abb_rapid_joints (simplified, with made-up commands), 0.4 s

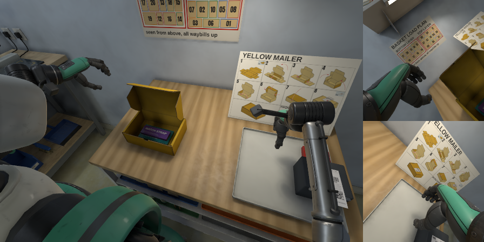R joints 22 71 6 102 65 -77 9, 518 -472 920, -5 -7 -100, 100 -1 -5, 63, tips 15 8 124, 21 86 126, 4 85 126, -13 86 122, -28 89 109. L joints 54 73 -24 143 49 -61 48, 488 164 1068, 51 -16 -84, -80 28 -54, 44, tips 15 -17 125, 21 -76 125, 4 -77 125, -12 -77 121, -28 -79 109. Torso joints 189. Base. Camera 102 -327 1392, 61 30 -73, 35 -93 -9
T_ROB_R: MoveAbsJ [21.7,71.1,5.9,102.1,64.9,-76.5,8.6], v10, fine, tool0;
T_ROB_R: g_MoveTo 63.0;
T_ROB_R: Set_thumb [15.4,7.7,124.4];
T_ROB_R: Set_index [21.1,86.0,125.7];
T_ROB_R: Set_middle [3.9,85.4,125.7];
T_ROB_R: Set_ring [-12.6,86.3,121.9];
T_ROB_R: Set_little [-27.7,88.8,109.4];
T_ROB_L: MoveAbsJ [54.0,73.4,-23.8,142.8,49.3,-61.3,48.0], v10, fine, tool0;
T_ROB_L: g_MoveTo 44.3;
T_ROB_L: Set_thumb [14.6,-17.1,124.6];
T_ROB_L: Set_index [20.8,-76.2,125.5];
T_ROB_L: Set_middle [4.0,-76.5,125.2];
T_ROB_L: Set_ring [-12.4,-77.5,121.1];
T_ROB_L: Set_little [-27.6,-78.8,109.4];
Set_torso [189.1];
Set_base [0.0,0.0,0.0];

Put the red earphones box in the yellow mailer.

T_ROB_R: MoveAbsJ [41.4,67.0,-7.4,79.6,63.7,-74.9,-8.1], v300, fine, tool0;
T_ROB_R: g_MoveTo 62.8;
T_ROB_R: Set_thumb [15.4,7.6,124.3];
T_ROB_R: Set_index [21.0,86.2,125.7];
T_ROB_R: Set_middle [3.9,85.5,125.7];
T_ROB_R: Set_ring [-12.6,86.5,121.9];
T_ROB_R: Set_little [-27.8,89.9,109.3];
T_ROB_L: MoveAbsJ [54.0,73.4,-23.8,142.8,49.3,-61.2,48.0], v10, fine, tool0;
T_ROB_L: g_MoveTo 44.4;
T_ROB_L: Set_thumb [14.7,-17.9,124.2];
T_ROB_L: Set_index [20.8,-76.6,124.8];
T_ROB_L: Set_middle [4.0,-77.1,124.8];
T_ROB_L: Set_ring [-12.4,-77.3,121.1];
T_ROB_L: Set_little [-27.5,-79.2,109.3];
Set_base [-0.1,0.0,0.0];
